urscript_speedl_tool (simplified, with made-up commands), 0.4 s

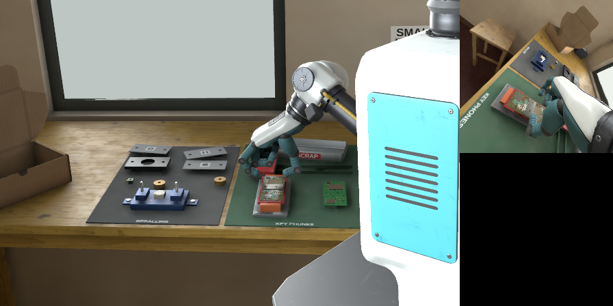R 56 589 1260, 0 100 0, -99 0 13, 28, tips 16 17 107, 16 77 107, 6 44 74, -9 40 66, -21 39 59. Base. Camera 1429, -2 39 92, 100 5 0

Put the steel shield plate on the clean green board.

speedl(in_tool([-0.004, 0.000, 0.000, 0.00, 0.00, 0.00]), a=5)
rq_move(181)
set_thumb([0.000, 0.000, 0.000])
set_index([0.000, 0.000, 0.000])
set_middle([0.000, 0.000, 0.000])
set_ring([0.000, 0.000, 0.000])
set_little([0.000, 0.000, 0.000])
set_base([0.000, 0.000, 0.000])
